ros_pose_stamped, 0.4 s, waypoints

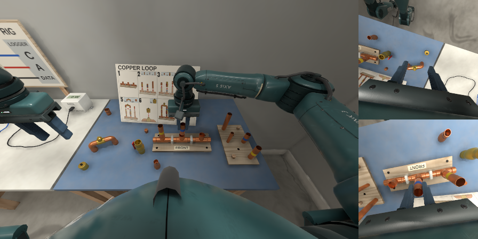R 432 -42 123, -5 2 -100, 3 100 2, 21. L 328 319 238, 1 0 -100, 0 100 0, 52. Base. Head -4 46. Camera 110 -5 501, 69 -5 -72, -7 -100 0
right_pose: {position: {x: 0.4317, y: -0.0422, z: 0.1227}, orientation: {x: -0.014, y: -1.000, z: -0.008, w: 0.025}}
right_gripper: {position: 0.0210}
left_pose: {position: {x: 0.3285, y: 0.3192, z: 0.2376}, orientation: {x: 0.001, y: 1.000, z: 0.001, w: 0.003}}
left_gripper: {position: 0.0522}
base: {forward: 0.0000, left: 0.0000, turn_left: 0.000}
head: {pan: -0.069, tilt: 0.803}

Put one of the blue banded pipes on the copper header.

right_pose: {position: {x: 0.4320, y: -0.0422, z: 0.1011}, orientation: {x: -0.014, y: -0.999, z: -0.009, w: 0.028}}
right_gripper: {position: 0.0001}
left_pose: {position: {x: 0.3285, y: 0.3191, z: 0.2376}, orientation: {x: 0.001, y: 1.000, z: 0.001, w: 0.003}}
base: {forward: -0.0002, left: 0.0002, turn_left: 0.000}
head: {pan: -0.070, tilt: 0.803}
